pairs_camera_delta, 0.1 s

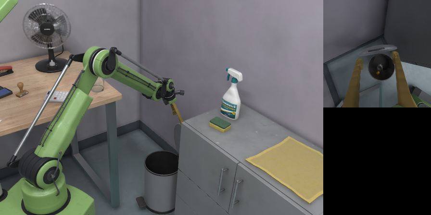R 100 60 2081, 31 74 60, 37 48 -79, 92. Camera 1796, 3 -86 -52

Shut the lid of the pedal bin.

position x=+3 y=+5 z=+6 rotation rx=+0.4 ry=+0.0 rz=+0.0 grip=-4
